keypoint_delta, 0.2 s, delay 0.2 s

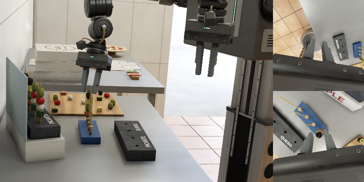R -134 349 1394, -11 94 -31, -94 0 33, 30. L 183 191 1038, 0 100 0, -91 0 42, 20. Camera 490, 2 24 97, 100 -7 0

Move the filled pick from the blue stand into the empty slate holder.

R491488471515514561524513558 L500500500
